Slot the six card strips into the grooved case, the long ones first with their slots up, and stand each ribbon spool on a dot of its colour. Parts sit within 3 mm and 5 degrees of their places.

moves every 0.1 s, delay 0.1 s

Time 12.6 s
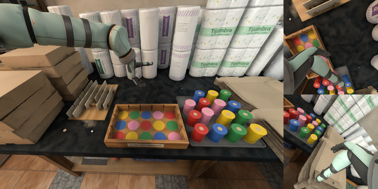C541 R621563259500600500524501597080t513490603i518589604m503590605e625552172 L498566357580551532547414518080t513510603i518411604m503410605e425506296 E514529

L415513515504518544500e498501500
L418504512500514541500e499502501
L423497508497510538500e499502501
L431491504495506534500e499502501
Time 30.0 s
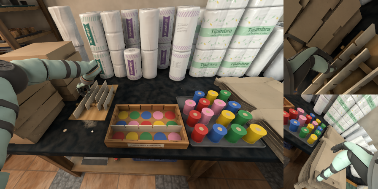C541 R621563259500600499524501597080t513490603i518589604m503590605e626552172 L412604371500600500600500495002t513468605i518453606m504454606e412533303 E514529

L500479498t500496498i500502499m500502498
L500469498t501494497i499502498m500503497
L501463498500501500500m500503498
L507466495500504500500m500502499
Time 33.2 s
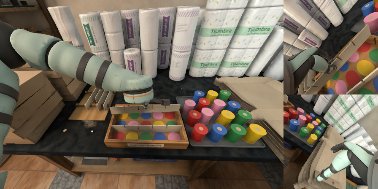C541 R621563259500600499524501597080t513490603i518589604m503590605e625552172 L500588327500600500496500400000t512467605i518454605m504455605e430514302 E514529

hold
hold
hold
L499502500501502499500
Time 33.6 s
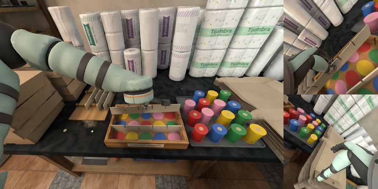C541 R621563259500600499524501597080t513490603i518589604m503590605e625552172 L500588327500600500496500400000t512467605i518454605m504455605e430514302 E514529

L499505500502505498500
L499506499502506498500
L498506499502505498500
L498503499
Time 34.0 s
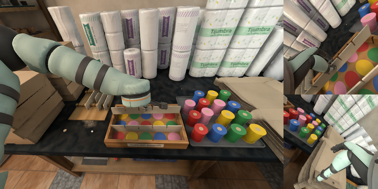C541 R621563259500600500524501597080t513490603i518589604m503590605e625552172 L500590327502600502490503401000t512467605i518454605m504455605e428516303 E514529

hold
hold
hold
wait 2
L498498499
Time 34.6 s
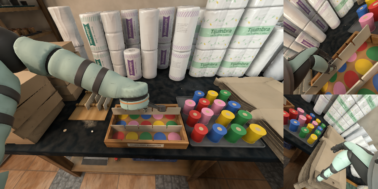C541 R621563259500600500524501597080t513490603i518589604m503590605e625552172 L500591327503600503488504401000t512467605i518454605m504455605e428516303 E514529

hold
hold
hold
L500500499500501500500
L500501499
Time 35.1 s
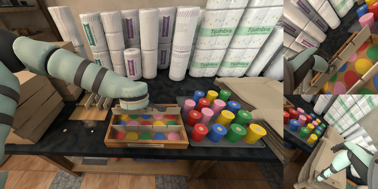C541 R621563259500600500524501597080t513490603i518589604m503590605e625552172 L500591327503600503487504401000t512467605i518454605m504455605e427516303 E514529

L499502499
L499503499
L499503499
L499503500
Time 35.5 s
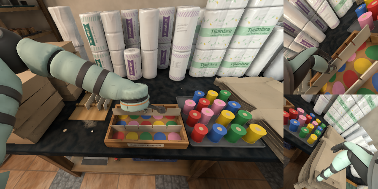C541 R621563259500600500524501597080t513490603i518589604m503590605e625552172 L500593327503600503487504401000t512467605i518454605m504455605e428517303 E514529

hold
L498500499
hold
hold
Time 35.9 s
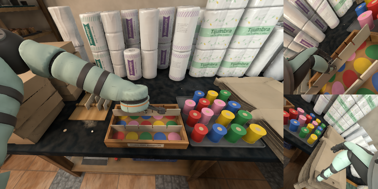C541 R621563259500600500524501597080t513490603i518589604m503590605e625552172 L500594327503600503487504401000t512467604i518454605m504455605e428518304 E514529

L499505499t500493498i500504499
L499511499t501486495i500508497m500504498
L499514500t502479491i499512495m500507497
L500515500t502479490i499514494
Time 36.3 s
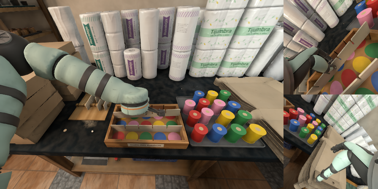C541 R621563259500600500524501597080t513490603i518589604m503590605e626552172 L500597328503600503487504401000t512466604i518454605m504455605e429519305 E514529

L500515499m500508497
L499514499i498513494
L500509499t502479490m501507497
hold
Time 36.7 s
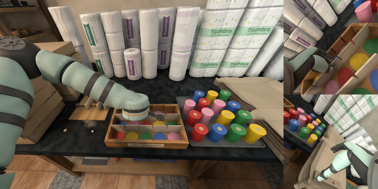C541 R621563259500600499524501597080t513490603i518589604m503590605e626552172 L500603328503600503487504401000t513465604i519455605m503456606e431523307 E514529

hold
Lt501484493i498510495m500505497
L499500499t500495498i499503499m500502499
L499499500t500501500i501500500m499500500
L499497500t500501500i501499500m500499500
L499489499t500501500i501498500m500498500
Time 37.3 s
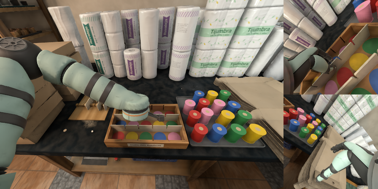C541 R621563259500600500524501597080t513490603i518589604m503590605e625552172 L500603328503600503487503401001t513467604i519453605m503455606e430523306 E514529

L498481499t500502500i500498500m500497500
L497480500500497499500t500505500i500495500m500494500
L495482501500494500500t500505500i499496500
L486484506500490500500
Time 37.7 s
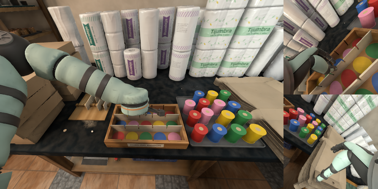C541 R621563259500600500524501597080t513490603i518589604m503590605e625552172 L500596328503600503490504401007t512470604i519450605m503450606e429520305 E514529

L478486511500486500500i499499500m501499500
L477491512499484500500
L479495510499483500500
L475497512500482500500
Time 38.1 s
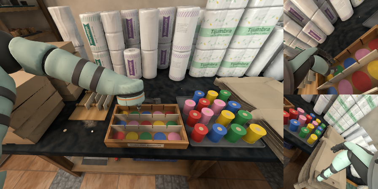C541 R621563259500600500524501597080t513490603i518589604m503590605e626552172 L491591332503600503512502401012t512473604i518448605m504448606e425516302 E514529

L470499515500482500500
L467499517500482501500
L466499517500482501500
L466499517500482500500
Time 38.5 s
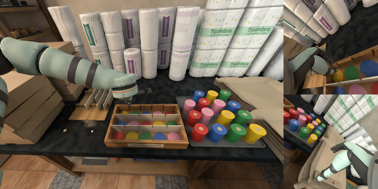C541 R621563259500600500524501597080t513490603i518589604m503590605e625552172 L478591339502600503539502408012t512473604i518448605m504448606e421517301 E514529

L466499517499482500500
L467498517499482500500
L467498517500482500500
L467499517500482501500
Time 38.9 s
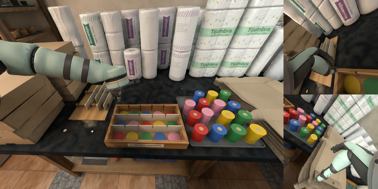C541 R621563259500600500524501597080t513490603i518589604m503590605e626552172 L462591348502600502565500424012t512473604i518448605m504448606e414518299 E514529

L466499517500482501500
L466499517500482500500
L467499516500482500500
L467499517500482501500
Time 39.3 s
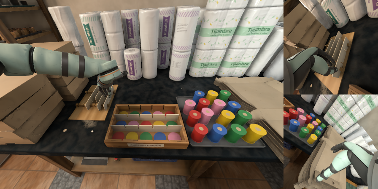C541 R621563259500600500524501597080t513490603i518589604m503590605e626552172 L449591355501600501582500443012t512473604i518448605m504448606e412519299 E514529

L466499517500482501500
L467499517500482500500
L468498516500482500500
L473499513500482500500
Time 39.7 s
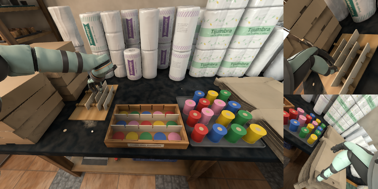C541 R621563259500600500524501597080t513490603i518589604m503590605e626552172 L434591363501600501595500468012t512473604i518448605m504448606e412522299 E514529

L478501510500483500500
L478503511500486501500
L478507511500490501500
L483511508500495500500
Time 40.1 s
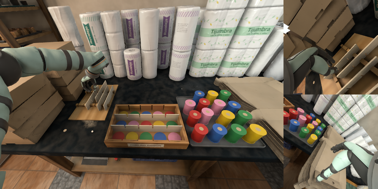C541 R621563259500600500524501597080t513490603i518589604m503590605e626552172 L424593369500600500600500491012t512473604i518448605m504448606e414525302 E514529

L489514504500498500500
L494509501
hold
L500499499
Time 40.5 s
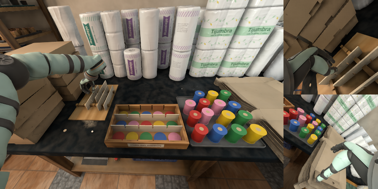C541 R621563259500600500524501597080t513490603i518589604m503590605e626552171 L420598370500600499600500495012t512473604i518448605m504448606e415529304 E514529

hold
hold
hold
L500505499
L500510499
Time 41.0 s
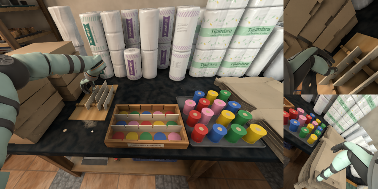C541 R621563259500600499524501597080t513490603i518589604m503590605e626552172 L420598371500600500600500495012t512473604i518448605m504448606e415530304 E514529

L500512499
L499511499
L499506499
hold
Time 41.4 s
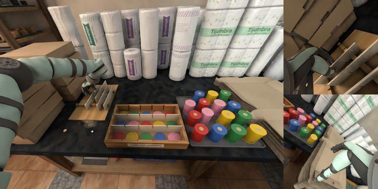C541 R621563259500600499524501597080t513490603i518589604m503590605e626552172 L420603371500600500600500495012t512473604i518448605m504448606e415532305 E514529

hold
Lt500497500i500503500m500504499
Lt500495500i500505500m500506499
Li500505500
Lt500495500i500506500m500505500
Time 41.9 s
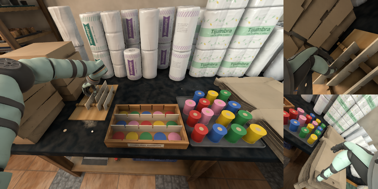C541 R621563259500600500524501597080t513490603i518589604m503590605e626552172 L420604371500600500600500495007t512471604i518451605m504451605e415533305 E514529

Lt500496500i500506500m500504500
Lm500501500
Lt501496498i499503498
Li499502498m500500499
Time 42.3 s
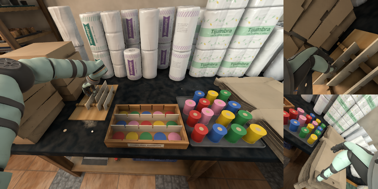C541 R621563259500600500524501597080t513490603i518589604m503590605e626552172 L420604371500600500600500495000t512468605i518455606m504455606e415533305 E514529

L499498499
L499490499
L500480499
L500470499
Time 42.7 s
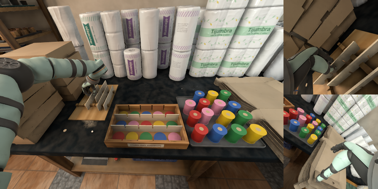C541 R621563259500600499524501597080t513490603i518589604m503590605e626552171 L420601371500600500600500495000t513467604i518455605m504454605e415530304 E514529

L502464497
L513466492
L526473485
L537484480
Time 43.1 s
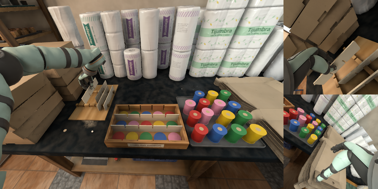C541 R621563259500600499524501597080t513490603i518589604m503590605e626552172 L423589369500600500600500495000t513467604i518455605m504454605e416524302 E514529

L544494477500500500500
L546499476
L546500476
L545499475
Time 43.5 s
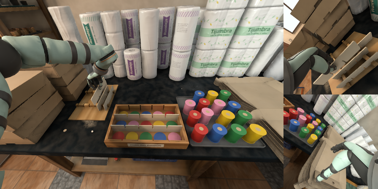C541 R621563259500600499524501597080t513490603i518589604m503590605e626552172 L441585360500600501600500494000t513467604i518455605m504454605e421519302 E514529

L545499475
L545499476
L545499476t500497499m500502499
L544499476
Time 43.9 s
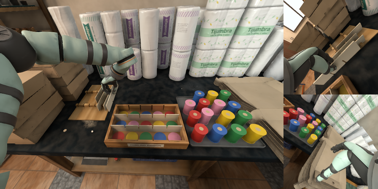C541 R621563259500600499524501597080t513490603i518589604m503590605e625552172 L464585348500600501600500495000t513467604i518455605m504454605e434516304 E514529

L544499476
L544499476
L544499476500499499500e532506502
L544499476e535506500
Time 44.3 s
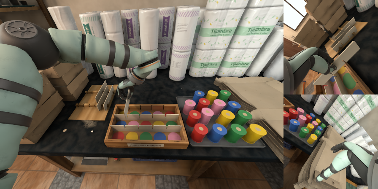C541 R621563259500600499524501597080t513490603i518589604m503590605e625552172 L484585338500600501600500495000t512468604i518455605m504455605e448517305 E514529

L544499477e538506498
L544498476e539507496
L544499475
L543500477
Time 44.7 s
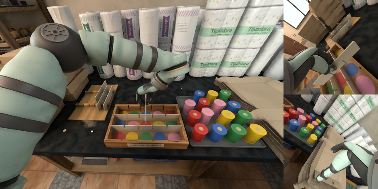C541 R621562259500600499524501597080t513490603i518589604m503590605e625552172 L505584327500600500600500495000t512468604i518455605m504455605e465519302 E514529

L539501479
L529505484
L517507490
L507504495
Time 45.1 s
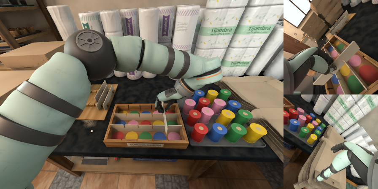C541 R621562259500600500524501597080t513490603i518589604m503590605e625552172 L520586319500600500600500495000t512468604i518455605m504455605e477522298 E514529

hold
L498499499
hold
hold
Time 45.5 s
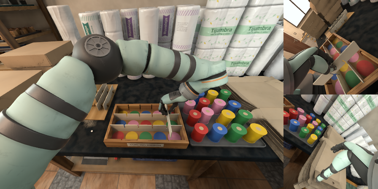C541 R621562259500600499524501597080t513490603i518589604m503590605e625552172 L522587319500600500600500495000t512468604i518455605m504455605e478522298 E514529

L499502499499500501500
L498506500498500503500
L498507500498500503500
L498506499498501502500
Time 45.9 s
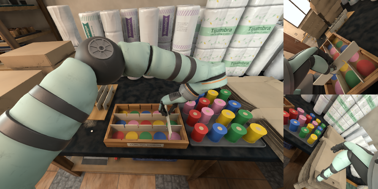C541 R621562259500600500524501597080t513490603i518589604m503590605e625552172 L522589319497600498600502495000t512468604i518455605m504455605e480524298 E514529

L498503499
hold
hold
L499501499
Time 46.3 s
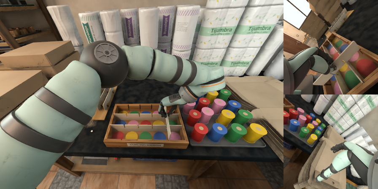C541 R621562259500600500524501597080t513490603i518589604m503590605e625552172 L521591319496600497600504495000t512468604i518455605m504455605e480525298 E514529

L499503499
L499504499
L499504499
hold
